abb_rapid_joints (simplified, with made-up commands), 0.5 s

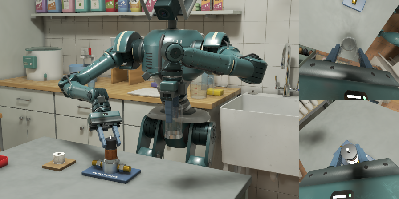R joints 56 32 -72 99 -129 45 15, 540 -4 117, 48 57 -67, 77 -63 1, 41. L joints 82 40 -71 90 -97 104 145, 507 209 227, -1 1 -100, -99 -12 0, 56. Torso joints 441. Base. Camera 1613 688 528, -87 -44 -20, -45 89 0
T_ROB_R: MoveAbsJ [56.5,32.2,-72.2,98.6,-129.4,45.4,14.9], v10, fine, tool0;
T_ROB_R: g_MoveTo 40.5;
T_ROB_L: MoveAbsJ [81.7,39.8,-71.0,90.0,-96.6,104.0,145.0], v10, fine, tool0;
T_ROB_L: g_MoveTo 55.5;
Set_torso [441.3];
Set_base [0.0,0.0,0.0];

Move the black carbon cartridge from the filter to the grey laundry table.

T_ROB_R: MoveAbsJ [60.4,33.0,-70.0,102.5,-126.1,50.8,16.1], v100, fine, tool0;
T_ROB_R: g_MoveTo 36.2;
T_ROB_L: MoveAbsJ [81.8,39.9,-71.0,90.1,-96.5,104.1,145.1], v10, fine, tool0;
T_ROB_L: g_MoveTo 45.8;
Set_base [0.0,0.1,0.0];
